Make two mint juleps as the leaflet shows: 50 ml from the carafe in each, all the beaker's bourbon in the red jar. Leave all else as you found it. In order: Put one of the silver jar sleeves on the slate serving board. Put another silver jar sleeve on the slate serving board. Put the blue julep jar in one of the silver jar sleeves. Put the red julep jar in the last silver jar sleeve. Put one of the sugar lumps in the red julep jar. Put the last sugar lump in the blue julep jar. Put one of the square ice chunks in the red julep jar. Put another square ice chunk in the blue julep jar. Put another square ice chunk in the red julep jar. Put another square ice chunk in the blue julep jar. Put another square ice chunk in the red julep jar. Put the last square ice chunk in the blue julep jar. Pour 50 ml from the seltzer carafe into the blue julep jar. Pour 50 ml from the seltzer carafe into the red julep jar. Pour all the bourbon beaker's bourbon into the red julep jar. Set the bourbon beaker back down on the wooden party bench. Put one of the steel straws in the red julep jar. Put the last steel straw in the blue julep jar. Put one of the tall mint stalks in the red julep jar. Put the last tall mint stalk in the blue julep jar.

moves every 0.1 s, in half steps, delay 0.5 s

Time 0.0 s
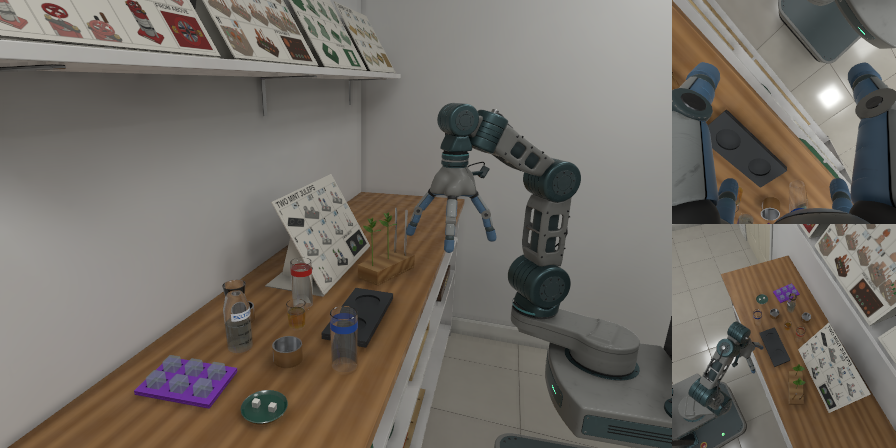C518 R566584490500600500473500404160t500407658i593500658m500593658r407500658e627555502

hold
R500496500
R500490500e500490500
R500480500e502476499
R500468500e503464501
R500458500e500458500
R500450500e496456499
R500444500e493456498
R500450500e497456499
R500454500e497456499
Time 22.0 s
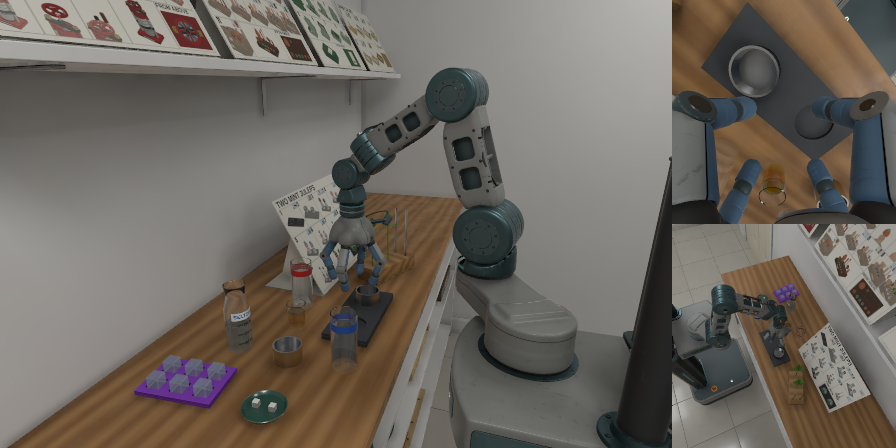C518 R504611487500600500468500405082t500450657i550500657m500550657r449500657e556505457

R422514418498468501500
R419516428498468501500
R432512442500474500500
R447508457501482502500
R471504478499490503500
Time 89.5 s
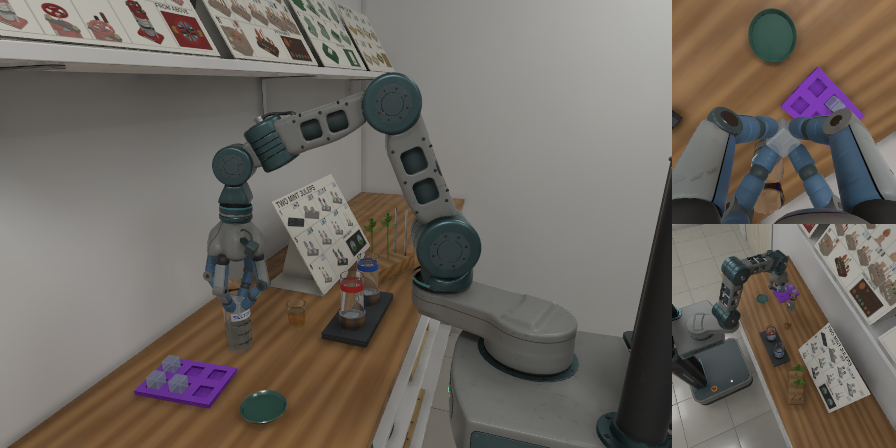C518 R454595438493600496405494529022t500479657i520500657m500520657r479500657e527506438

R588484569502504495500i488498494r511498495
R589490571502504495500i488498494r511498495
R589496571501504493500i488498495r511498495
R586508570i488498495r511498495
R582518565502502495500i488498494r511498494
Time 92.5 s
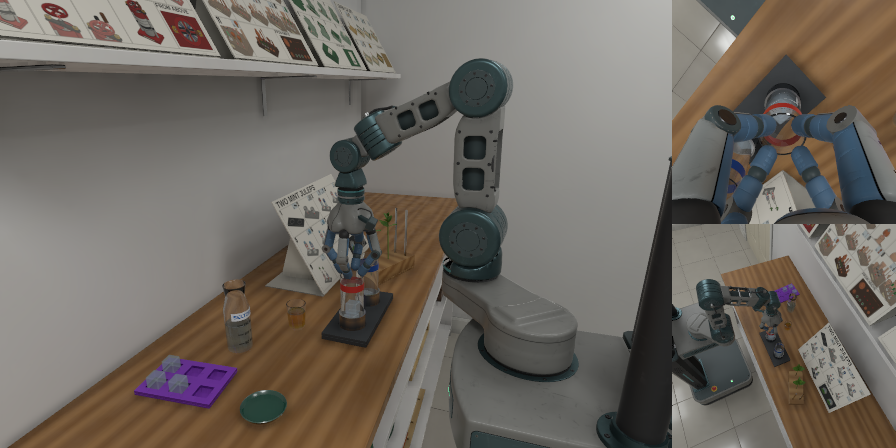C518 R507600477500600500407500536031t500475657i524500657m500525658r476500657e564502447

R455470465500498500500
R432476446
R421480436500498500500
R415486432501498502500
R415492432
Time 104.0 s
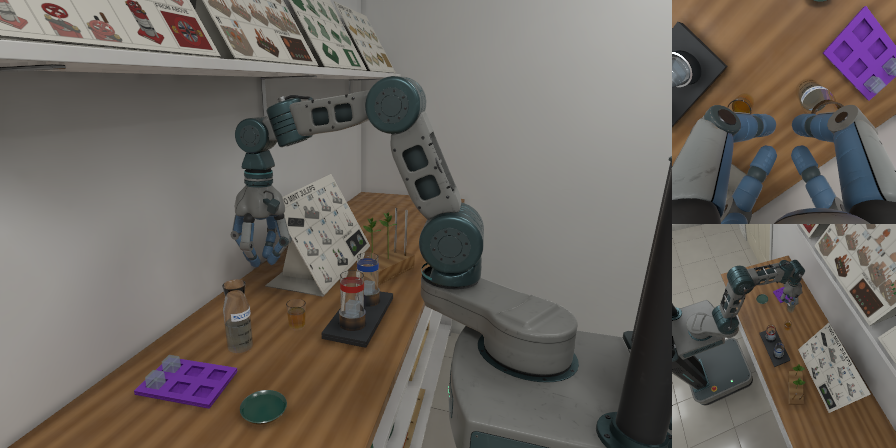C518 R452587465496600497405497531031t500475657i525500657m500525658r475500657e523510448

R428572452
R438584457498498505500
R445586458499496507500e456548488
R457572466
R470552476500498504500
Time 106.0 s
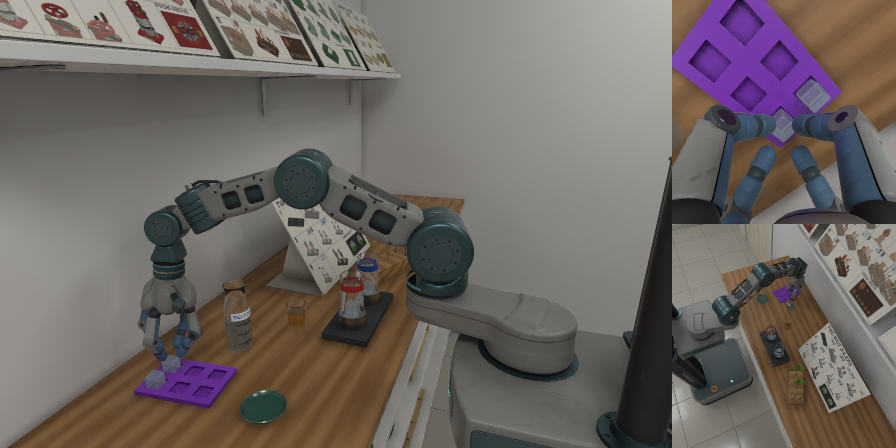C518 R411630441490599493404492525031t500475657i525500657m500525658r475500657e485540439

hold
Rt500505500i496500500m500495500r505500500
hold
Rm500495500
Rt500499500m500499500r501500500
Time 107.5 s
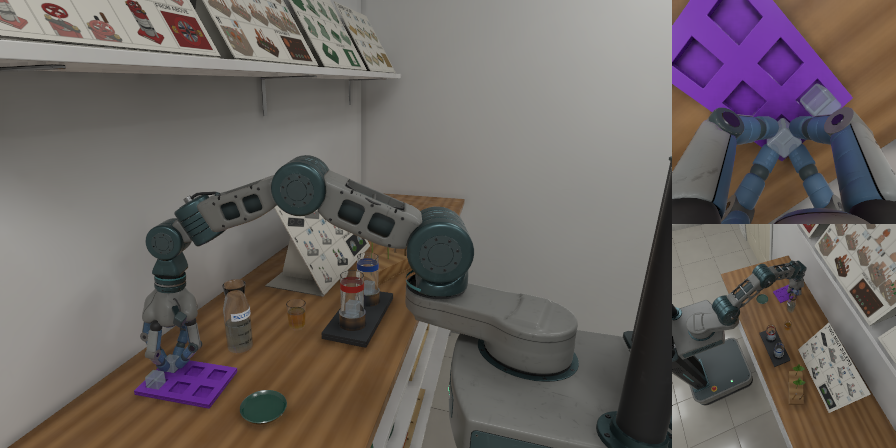C518 R411634441490599493404492526022t500479657i521500657m500520657r480500657e484542439

R537398500
R556402500500502496500
R573412504502504495500
R584424508
R592434513500502496500e586442513
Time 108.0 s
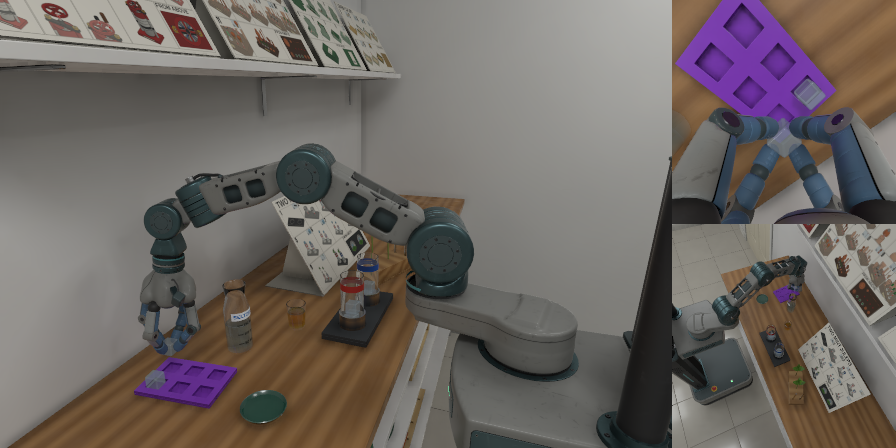C518 R413618441490599494404492526022t500479657i521500657m500520657r480500657e488534438

R598440521500502496500e590450518
R598448532502502495500
R598454541502502495500
R597462550502504495500
R599470558500504496500
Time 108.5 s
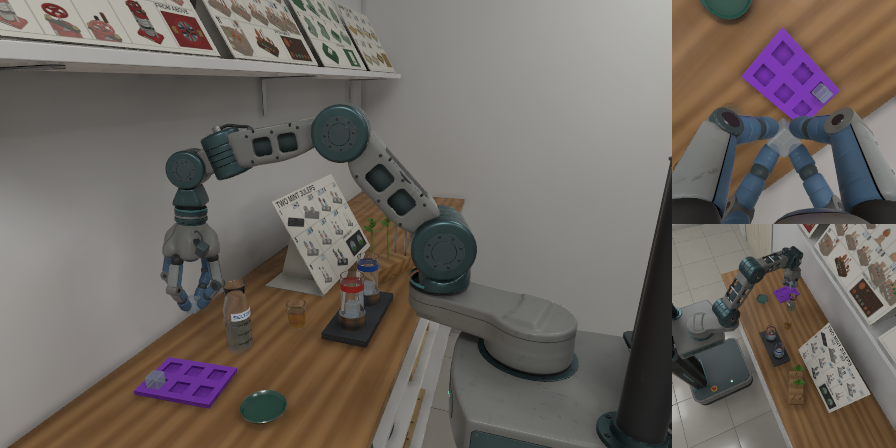C518 R431596442491600495404493528022t500479657i521500657m500520657r480500657e507516439

R599480560500504496500
R599486560502502495500
R600494557501502493500
R601502555501504493500
R603510554
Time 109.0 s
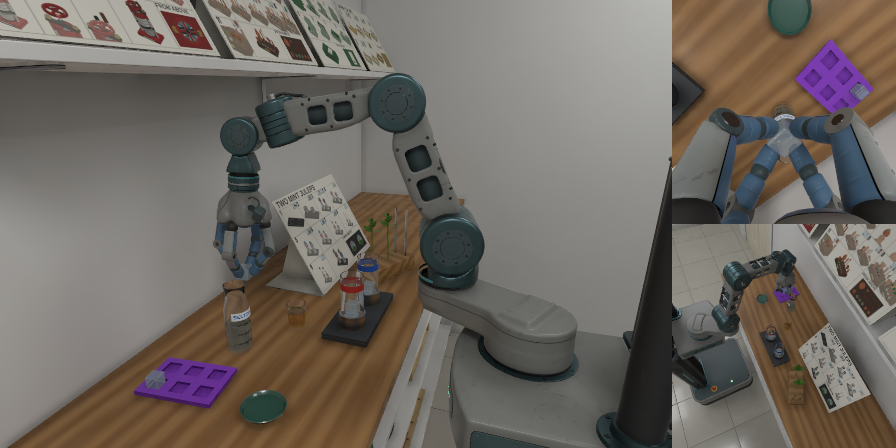C518 R457585453493600497405495531022t500479657i521500657m500520657r480500657e531506443

R604514550503502497500
R602522546502504495500i489499495r511499495
R598532541
R577542533500502496500e545498509
R555550522501502497500i489499495r511499495
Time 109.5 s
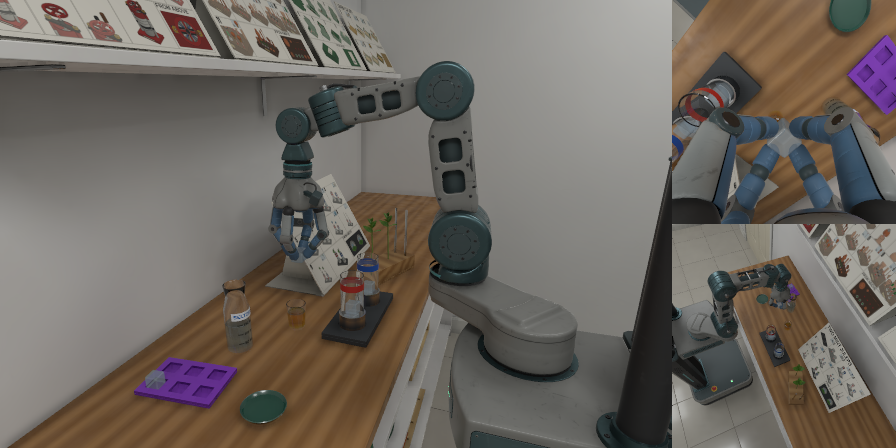C518 R483584467497600498406497533022t500479657i521500657m500520657r480500657e552503446

R529554512501502497500i489499495r511499495
R508550503i489499495r511499495
R500530500i489499495r511499495
Ri489499495r511499495
Ri489498495r511498495
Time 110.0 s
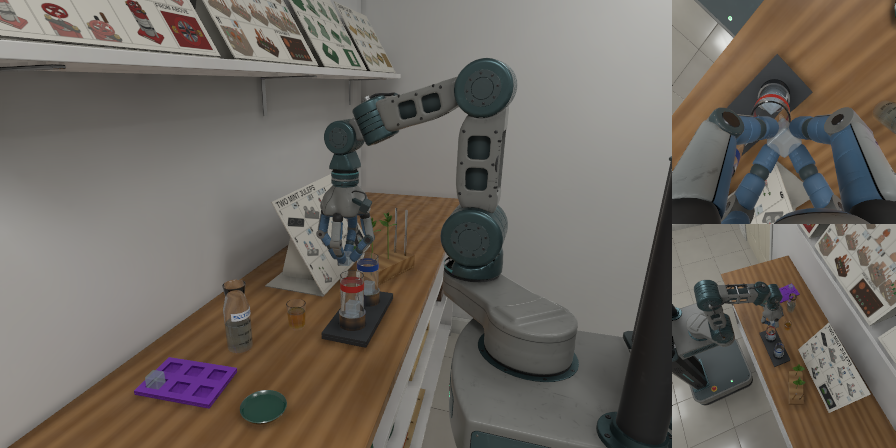C518 R506593477499600499406499535022t500479657i521500657m500520657r480500657e566502447

R499500498i489498495r511498495
Ri489498495r511498495
Rt500504499i494499498m500494498r506499498
Rt500499500i500500499m500499500r501500500
Rt500498500i502500500m500502500r498500500
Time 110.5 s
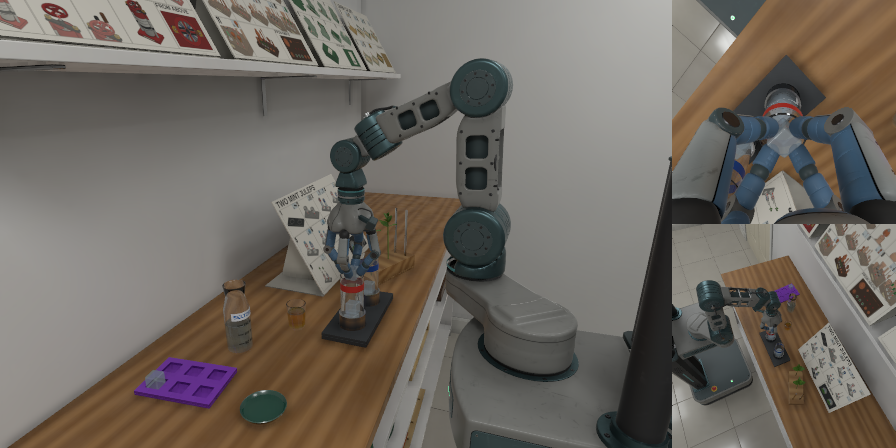C518 R507600477500600500407500536022t500479657i521500657m500520657r480500657e564502448

Rt500497500i503500500m500503500r498500500
hold
Rt500499500i501500500r498500500
Rm500501500r498500500
Rm500501500r498500500
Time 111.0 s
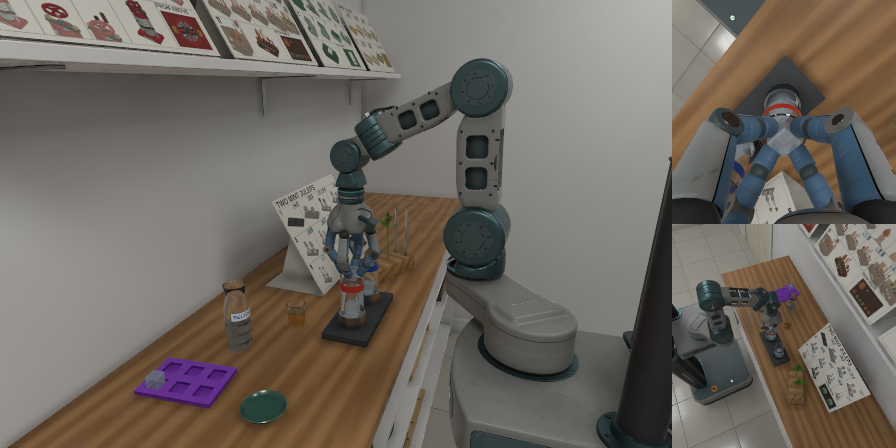C518 R507600477500600500407500536025t500478657i523500657m500522658r479500658e564502448

Rt500499500
Ri501500500m500501500
hold
R500498500
R497482499
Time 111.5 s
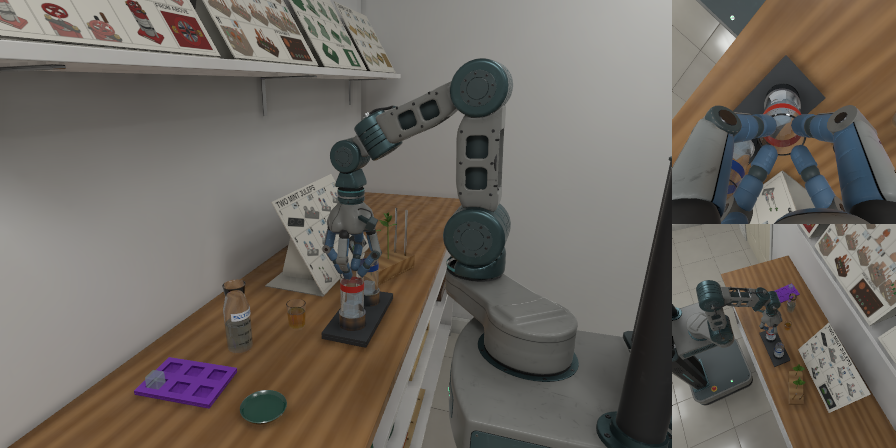C518 R507600477500600500407500536029t500476657i524500657m500524658r476500658e564502448

R492466497
R473460483
R452466468
R429472456500498500500
R416476446
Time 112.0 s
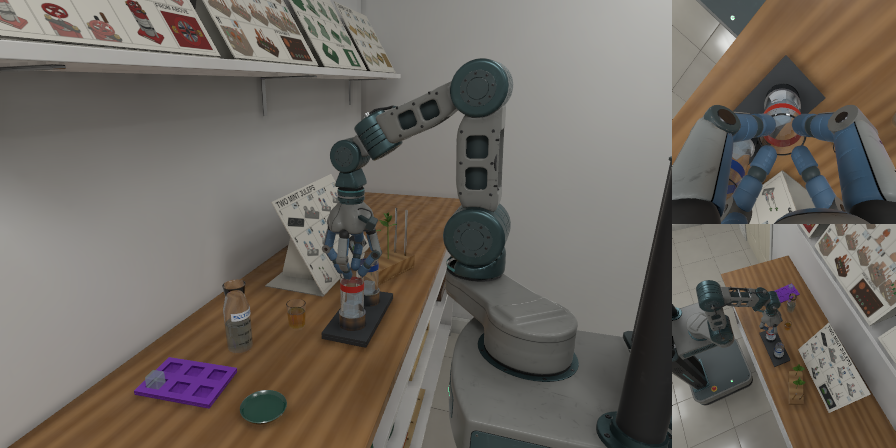C518 R507599477500600500407500536031t500475657i525500657m500525658r475500658e565502448

R410480442501498502500
R408484441501496502500
R409490443
R410498442499498503500
R410506441499498503500
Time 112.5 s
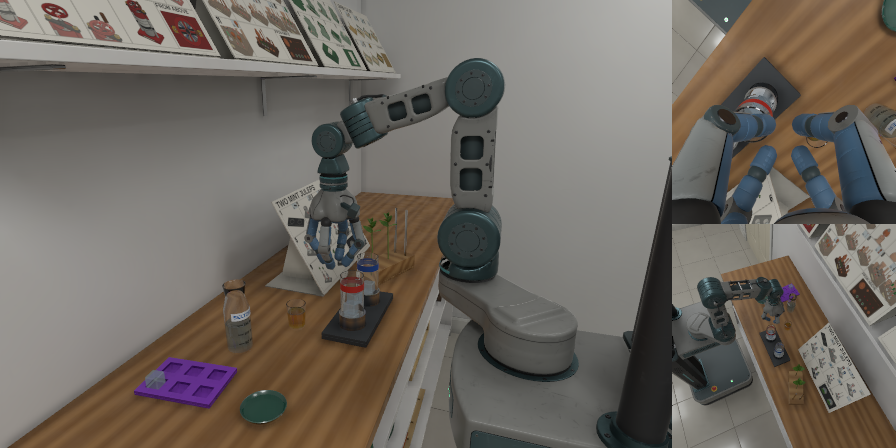C518 R493590469500600500406500535031t500475657i525500657m500525658r475500658e558502446

R410512442501496502500
R409518443502496504500
R409524445
R411530449500496504500
R411536453
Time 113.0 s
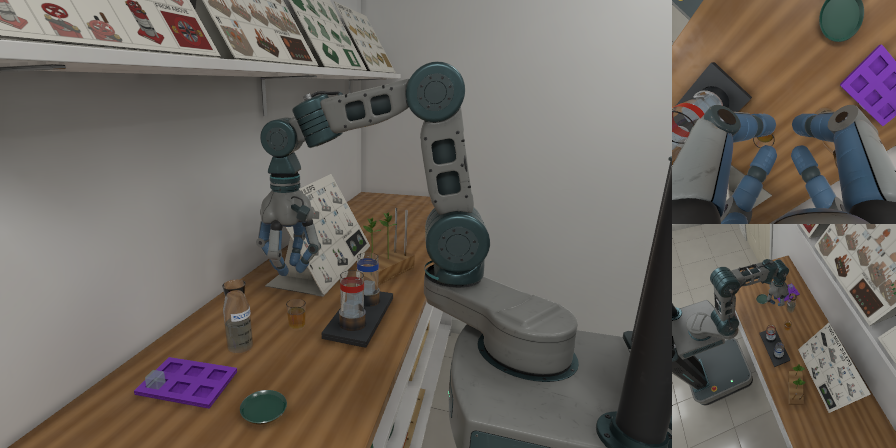C518 R469588453499600500406499533031t500475657i525500657m500525658r475500658e538504443

R410542458501496502500
R409546460501496502500
R409548465500496504500
R409550469
R408550474500496504500
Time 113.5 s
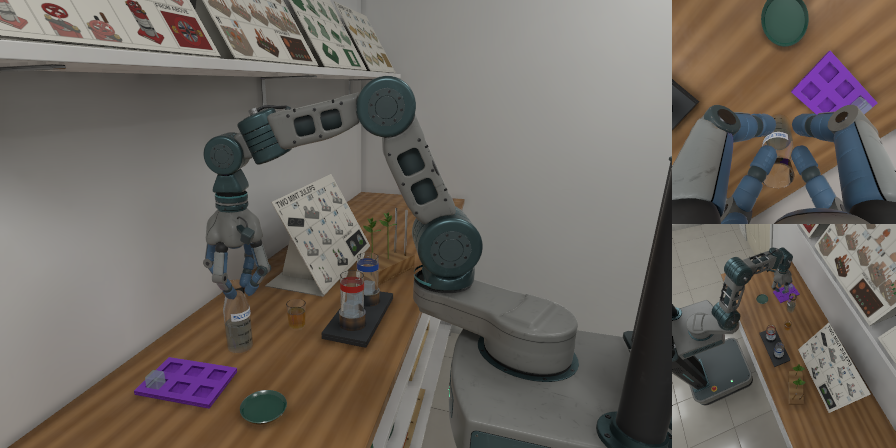C518 R445595440498600500405498530031t500475657i525500657m500525658r475500658e516510436

R412548477502496504500
R428540483
R447530488502498504500
R472516495
R491504499
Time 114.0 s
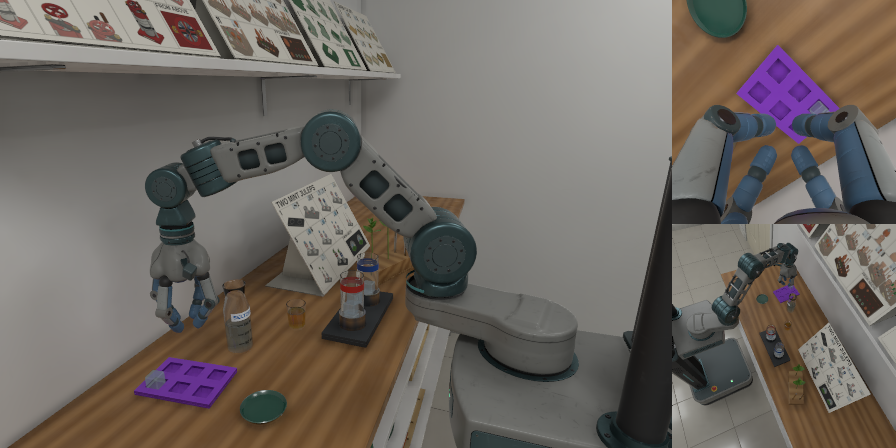C518 R421607431497600500404497527031t500475657i525500657m500525658r475500658e493525429

hold
hold
hold
R496526502
R493552503
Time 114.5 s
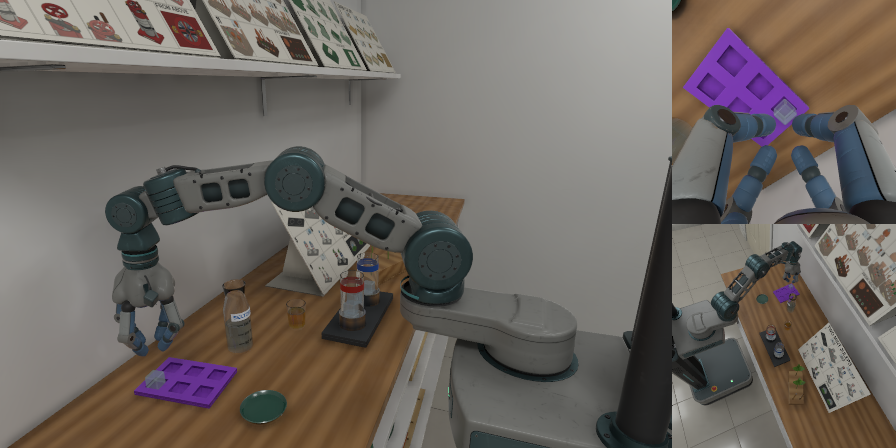C518 R409614428495600501403495525031t500475657i525500657m500525658r475500658e483536425

R490572502
R492574501e484540504
R498566501e490536507
R499550503
R500526500
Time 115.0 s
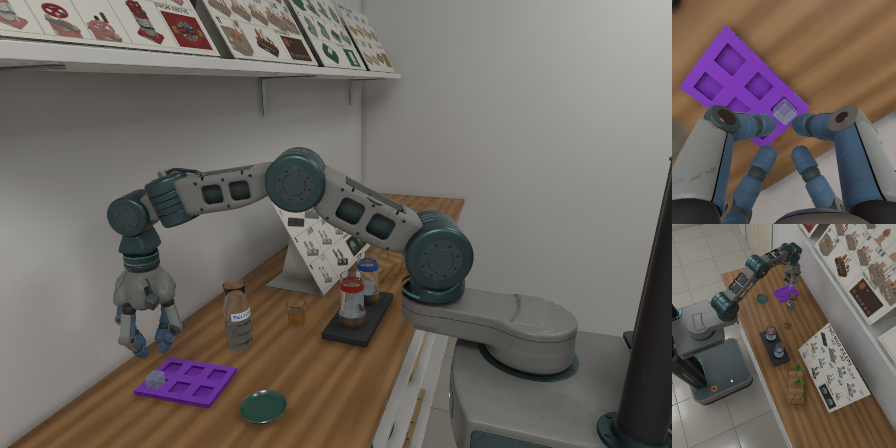C518 R408619428495600501403495525031t500475657i525500657m500525658r475500658e482538425

hold
R500500500
hold
hold
Rt500505500i496500500m500495500r505500500
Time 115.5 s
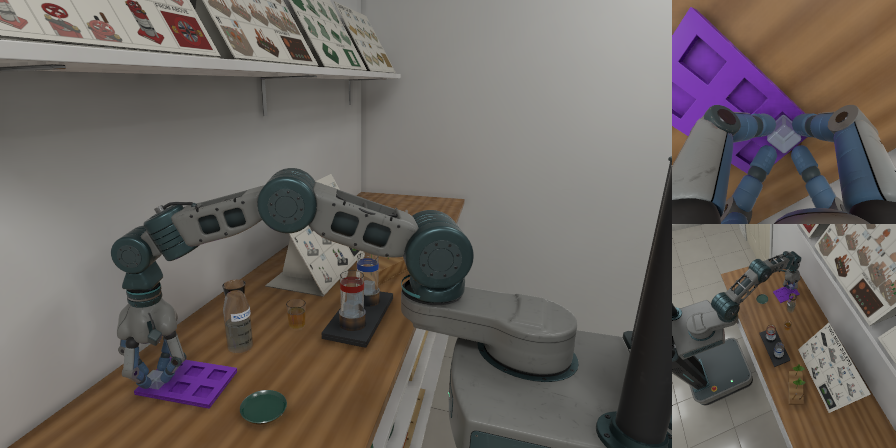C518 R407634428495600501403495525031t500475657i525500657m500525658r475500658e479546426

hold
Ri496500500m500495500r505500500
Rt500499500i499500500m500499500r505500500
Rt500503499i496500499m500495498r505500498
Rt500506497i492500496m500490495r509500495
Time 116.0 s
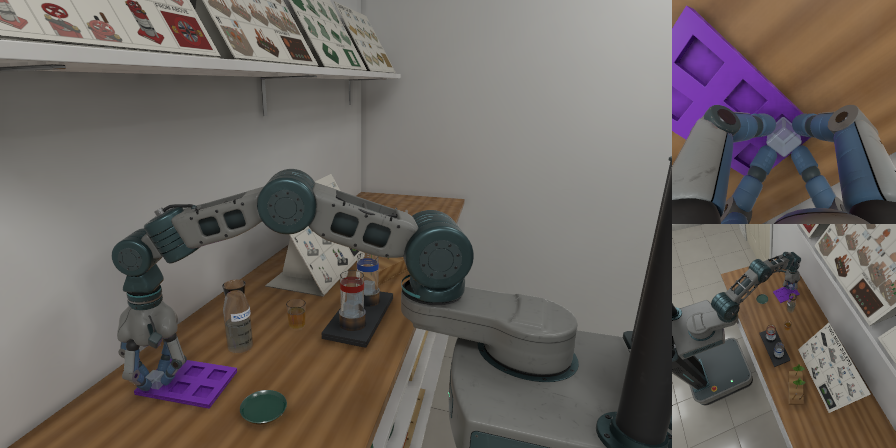C518 R407634428495600501403495525030t500476657i525500657m500524658r476500658e479546426

Rt500509496i487500494m500487494r512500494
Rr511500494
hold
hold
R500472500
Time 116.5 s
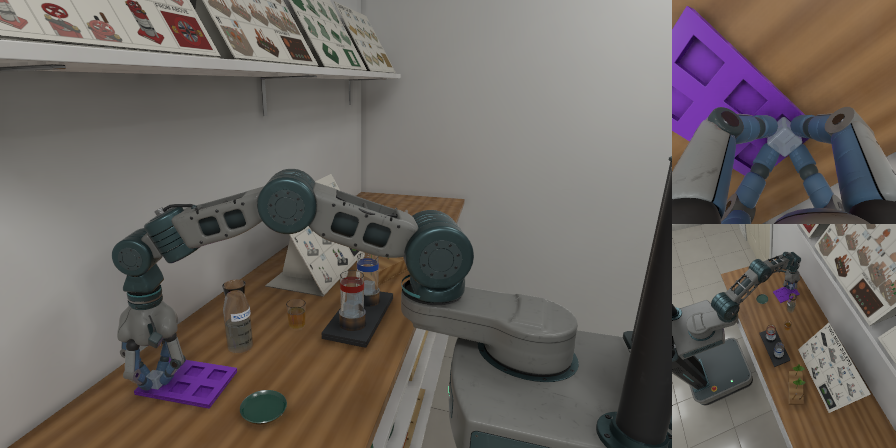C518 R407634428495600501403495525023t500478658i523500658m500521658r480500658e479546426

R503446501
R516424506500502500500
R533418512
R552416519499502498500
R566420527499502498500
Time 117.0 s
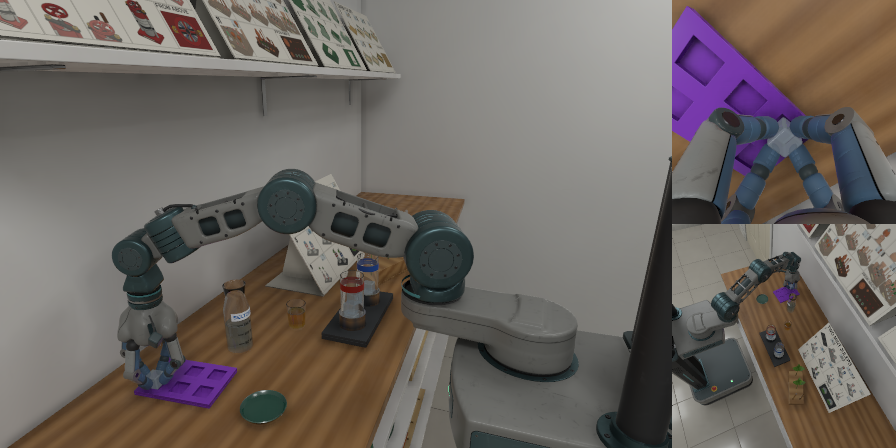C518 R407632428495600501403495525022t500479657i522500657m500520657r481500657e480545426

R574424532498502496500
R579428534498502496500
R582434535
R584440538501502497500
R585444542500504496500
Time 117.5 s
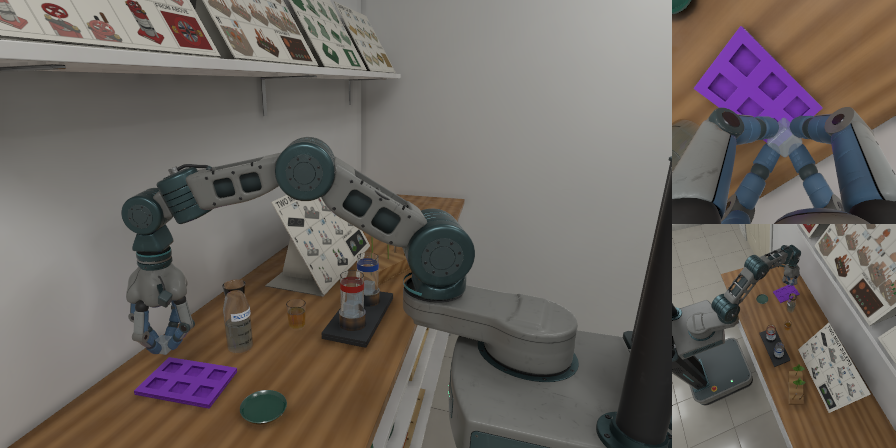C518 R417611432495600501404494527022t500479657i522500657m500520657r481500657e491528430

R587450546
R587456552498502496500
R588464558
R586472564498502496500i488499494m501489494r510499495
R584482569i488499494m501489494r510499495
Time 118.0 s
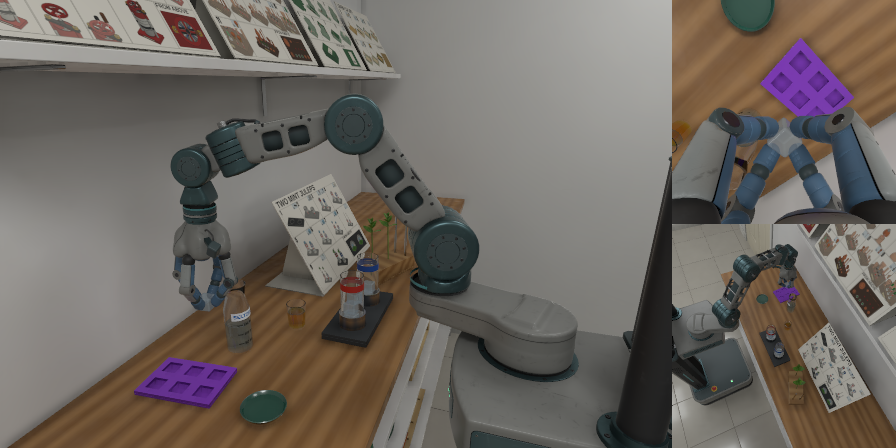C518 R441593443496600501404496529022t500479657i522500657m500520657r481500657e511513436

R583490573501504497500m501489495r510499496
R581496574i488499495m501489495r510499496e565492531
R581498574499502498500i488499495m502489495r510499495e560494529
R580500577498502496500i489499495m502489495r511499495e556494524
R580502575i489499495m502489495r511499495
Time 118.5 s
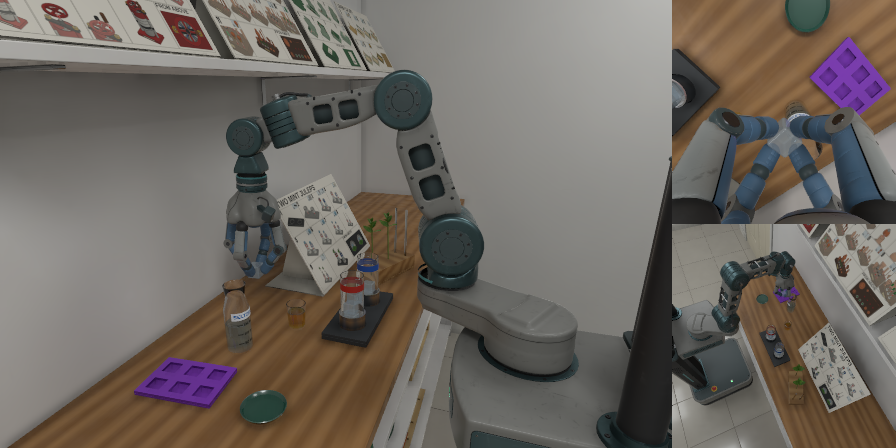C518 R461586457497600500405497530022t500479657i522500657m500520657r481500657e532505443

R581502572501502497500i488499495m502489495r511499495
R583500573501504497500i488499495m502489495r511499495
R583500573i488499495m502489495r511499495
R583502573499502498500i488499494m502489495r511499495
R582506572499502498500i488499494m502489495r511499495
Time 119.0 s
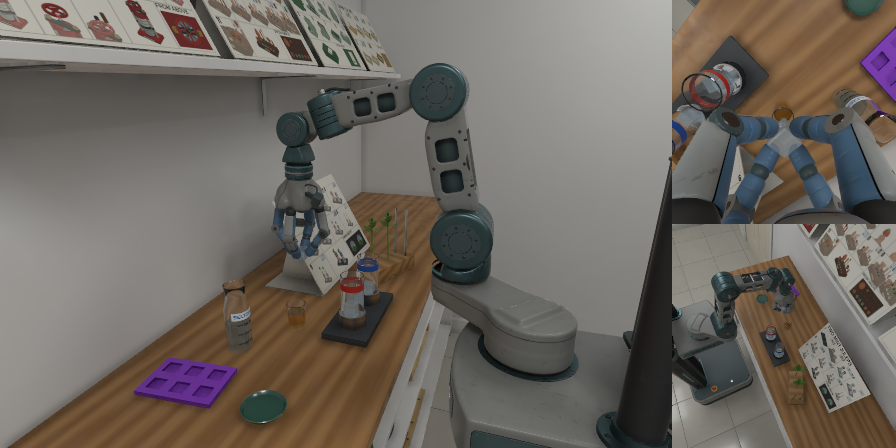C518 R482585476498600500405498532022t500479657i521500657m500520657r480500657e549503449

R581514568i488499494m502489495r511499495
R575524564501502497500i488499494m502489495r511499495
R558536549i488499495m502489495r511499495
R537546530i488499495m502489495r511499495
R516550513500502500500i488499494m502489495r511499495
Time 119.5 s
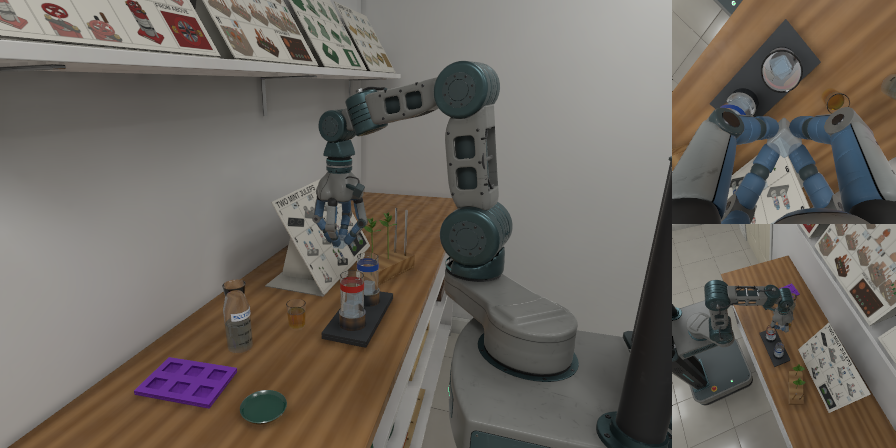C518 R505586495499600500406499534022t500479657i521500657m500520657r480500657e561503453

R506548504i488499494m502489495r511499495
R503530501i488499494m502489495r511499495
R500512500i488499494m502489495r511499495
Ri488499495m502489496r511499495
Ri488499495m502489496r511499495
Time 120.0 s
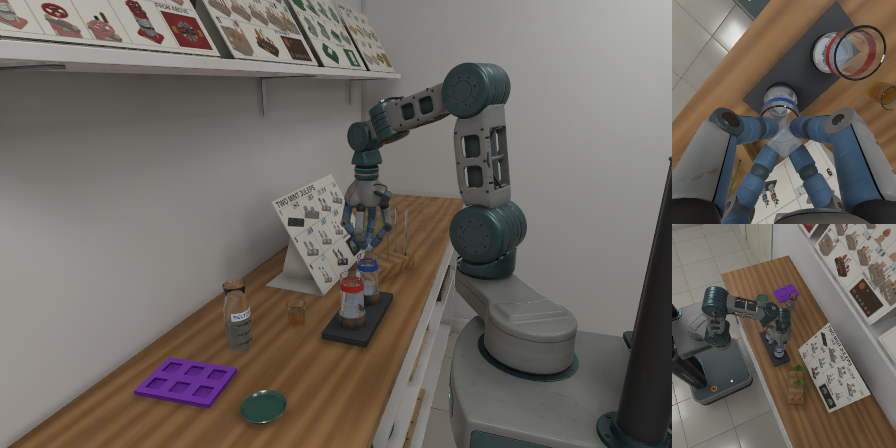C518 R518596506500600499406500535022t500479657i521500657m500520657r480500657e564503458

Ri488499494m502489495r511499495
Rt500504498i494499497m501494497r505499497
Rt500500501i500500499m500500499r499500500
Rt500498500i502500500m500502500r498500500
Rt500497500i502500500m500503500r498500500
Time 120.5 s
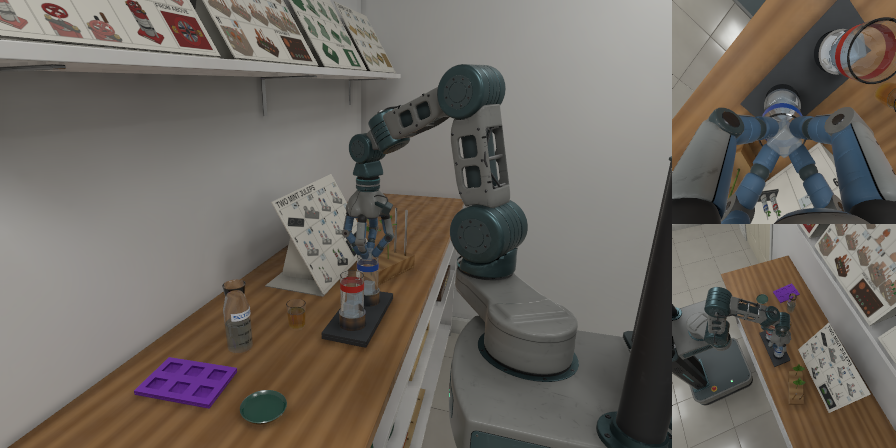C518 R518600506500600500407500536022t500479657i521500657m500520657r480500657e563504459

Ri502500500m500502500
Ri501500500r498500500
Rm500501500r497500500
Rm500501500
Rt500499500m500501500
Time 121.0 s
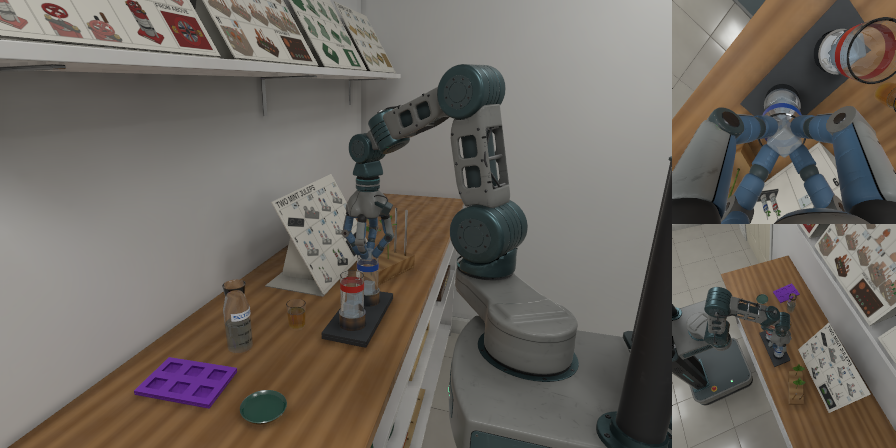C518 R518600506500600500407500536026t500477657i523500657m500523657r478500657e563504459

Ri501500501
hold
R500496500t500494500i507500500m500507500r494500500
R499482498t500482500i518500500m500519500r482500500
R494470496502500499500t500476500i525500500m500525500r475500500
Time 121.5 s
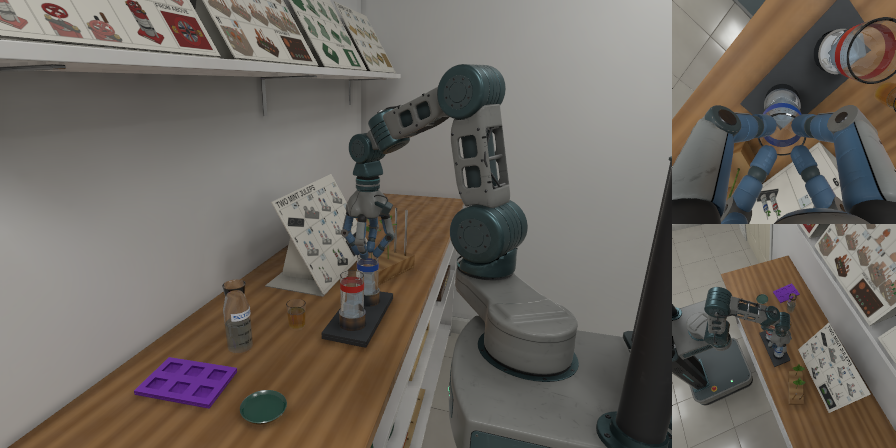C518 R518600506500600500407500536030t500476657i524500657m500524657r475500657e563504459

R478470483504502500500i520500500
R457476470505504502500r488500500
R436480456506504504500
R420482445508504503500t500499500
R414484441510504504500e472500479
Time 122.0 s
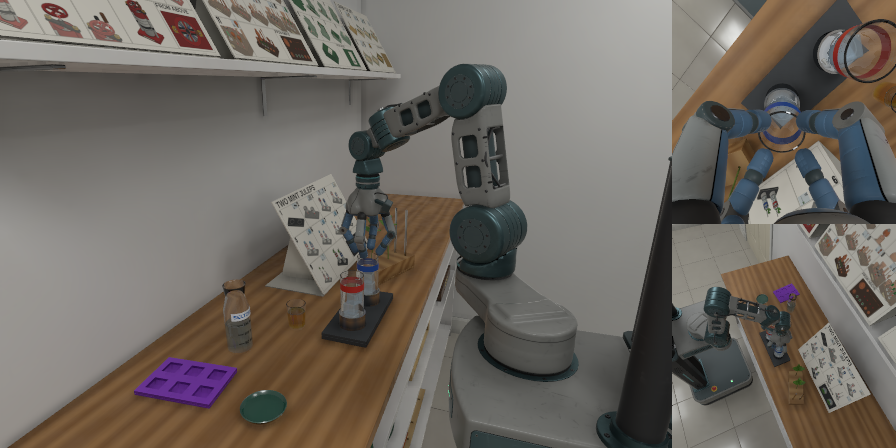C518 R517597506500600500407500536060t500460657i539500658m500539658r461500658e564503457

R413486439510504504500e468500481
R416488440510506504500e460502482
R413488439509506505500
R411488440509504505500
R412488442510504504500
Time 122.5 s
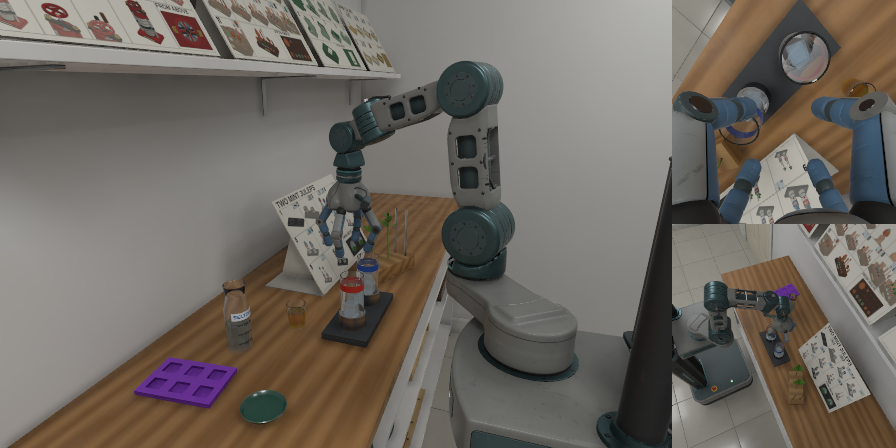C518 R500591494497600507408495539081t500450657i550500657m500550658r450500658e559503452

R410490442510504502500
R410492442510504502500
R409498445510506504500
R409504445510506504500
R412508446512506503500
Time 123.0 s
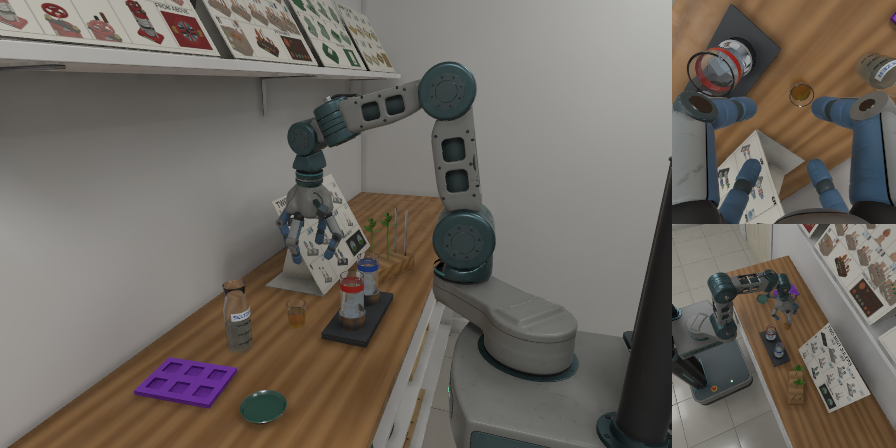C518 R478588479494599516410488543081t500450657i550500657m500550658r450500658e546503446

R415510449510504504500
R431508455509502505500
R449506467508502503500
R473502483
hold
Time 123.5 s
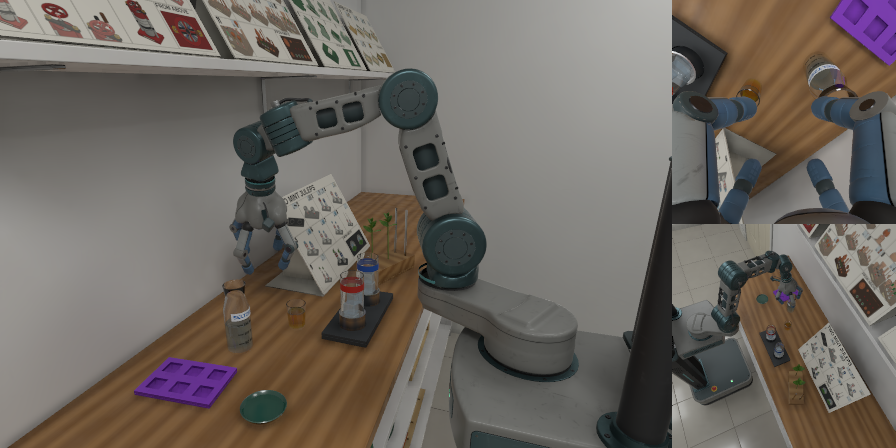C518 R454588465493597525413482546081t500450657i550500657m500550658r450500658e525507438

hold
hold
hold
R501524508
R500550515
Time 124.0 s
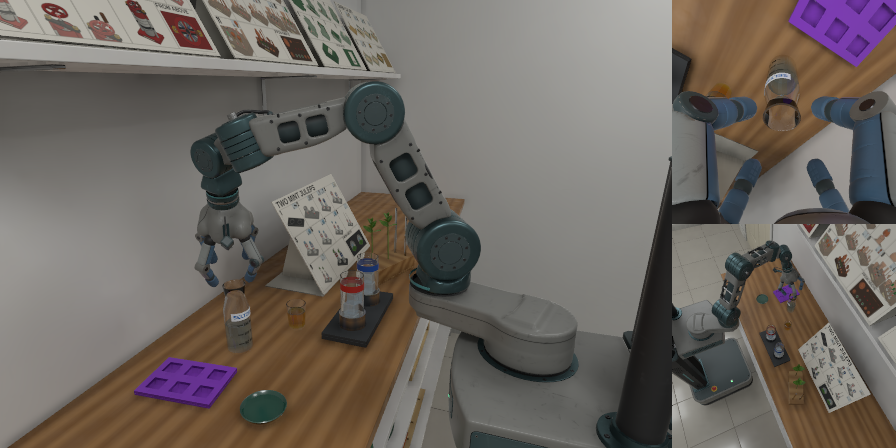C518 R442589458492595530414478547081t500450657i550500657m500550658r450500658e514510431

R499568513
R501572506
R501572502
R500572500
R500564500
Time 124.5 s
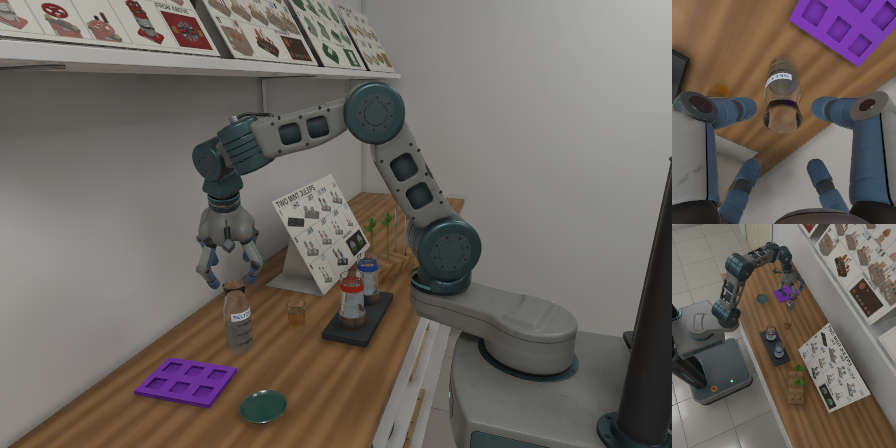C518 R442594460492595530414478547081t500450657i550500657m500550658r450500658e514511432

R502550499
R500526500
hold
R500500500
hold
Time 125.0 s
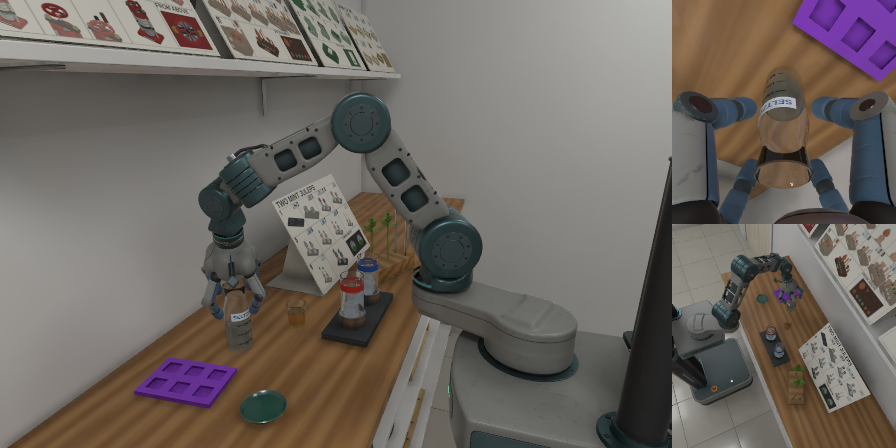C518 R442613461492595530414478547081t500450657i550500657m500550658r450500658e508515434

hold
Rt500505500i495500500m500495500r505500500
hold
Ri495500500m500495500r505500500
Rt500505500i495500500m500495500r505500500
